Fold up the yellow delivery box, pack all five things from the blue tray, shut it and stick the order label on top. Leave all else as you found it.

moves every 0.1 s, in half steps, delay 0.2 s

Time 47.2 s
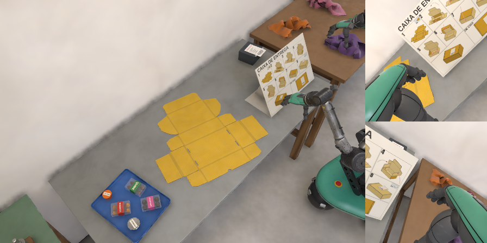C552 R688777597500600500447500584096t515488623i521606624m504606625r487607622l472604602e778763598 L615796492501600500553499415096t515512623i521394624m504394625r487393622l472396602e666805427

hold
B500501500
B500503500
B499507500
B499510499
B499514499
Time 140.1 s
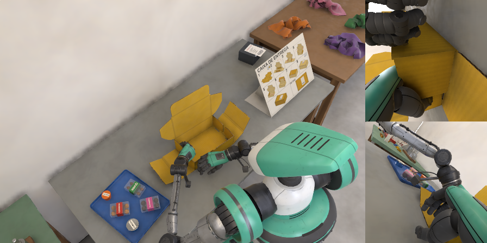C552 R503835433449585488418447479031t515524625i521570625m504570625r488571622l470572609e631815448 L476838465456560567417500445000t516457622i519445625m504445625r487446622l472446609e470809339

hold
hold
R521488491t500498500i500503500m500503500r500502500l499502500 L503514497
R546476486
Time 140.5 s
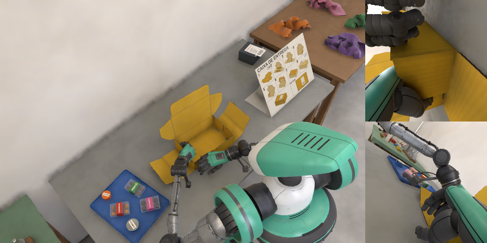C552 R503835434449585488418447479031t515524625i521570625m504570625r488571622l470572609e631815448 L476838465455559568417500445000t516457622i520445625m504445625r487446622l472446609e470809338

R566466506500498497500t500492500i500508500m500508500r500507500l502508500
R577458534501496496500t500498500i500502500m500502500r500502500l503502500 Lm500506497r500501500l499501500
R581454553501494493500t500494500i500506500m500506500r500506500l502506500
R584452561501494493500t500498500i500501500m500501500r500502500l502501500
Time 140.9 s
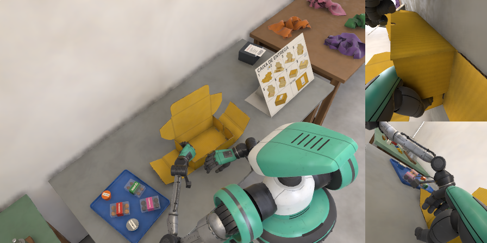C552 R514829434450586487417448479041t515519625i521575625m504575625r488575622l470577609e639813448 L476838465455559568417500445000t516457622i520445625m504445625r487446622l472446609e470809338

R586450563501494493500t500493500i500507500m500507500r500507500l501507500
R586452563501494493500t500498500i500501500m500501500r500501500l501501500
R584456568501494496500t500494500i500506500m500506500r500506500l500506500
R583460573500496497500t500498500i500501500m500501500r500501500l500501500
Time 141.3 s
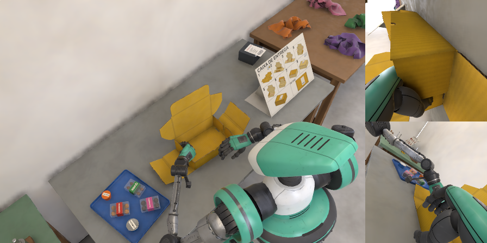C552 R533819447454588487416452475050t515515625i521580625m504580625r488580622l473582610e656799453 L476838465455559568417500445000t516457622i520445625m504445625r487446622l471446610e470809338

R580466579498496499500t500493500i500507500m500507500r500507500l500507499
R576472583t500498500i500502500m500501500r500502500l500501500
R575476588499498502500t500493500i500507500m500506500r500507500l500506499
R574478592499500504500t500498500i500502500m500502500r500502500l500502500 Lt504478489l501500500
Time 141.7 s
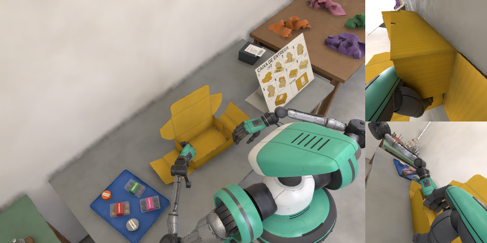C552 R551811463456589486416454472060t515510625i521584626m504584625r488585622l473587609e668787450 L476838465455559568417500445000t516457622i520445625m504445625r487446622l471446610e470809338

R569484595498500506500t500495500i500505500m500506500r500505500l500505499
R561490599498500506500e491502508
R550496605496500507500e472516521
R540502610496500507500e456528531
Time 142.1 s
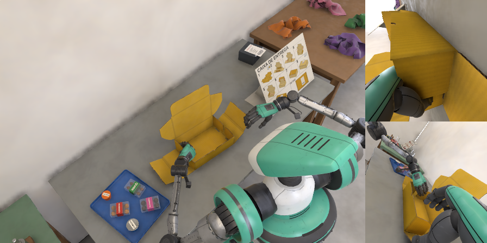C552 R566807483453587485418450473069t515505625i521589626m504589625r488589622l473592608e673783448 L476838465455559568417500445000t516457622i520445625m504445625r487446622l472446610e470809338

R528514606496500507500e440534536
R516526598498500509500e434530538
R502544572498498509500
R487562546498498506500
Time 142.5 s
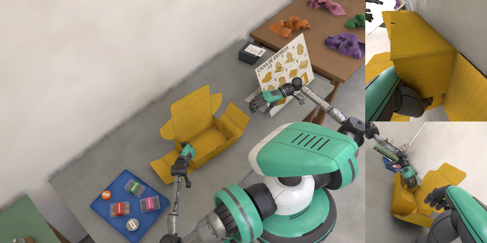C552 R574809505447583483421445474072t515504625i521590626m504591625r488591622l473593608e664788453 L476838465455559568417500445000t516457622i520445625m504445625r487446622l472446610e470809338

R478572529
R476572519500498503500
R484546507
R493516502500500500500
